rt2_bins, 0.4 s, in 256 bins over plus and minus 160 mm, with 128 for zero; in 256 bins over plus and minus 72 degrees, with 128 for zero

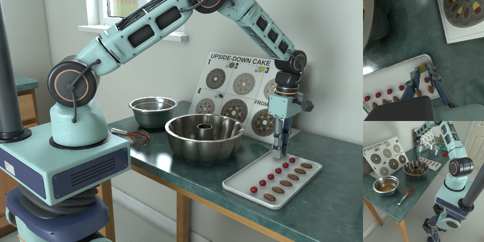R 543 -295 31, 0 -1 -100, 100 -8 0, 23. Base. Camera -386 -697 473, 71 62 -34, 66 -75 0

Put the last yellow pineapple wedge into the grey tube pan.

0 128 128 149 128 128 112 216 128 128 128
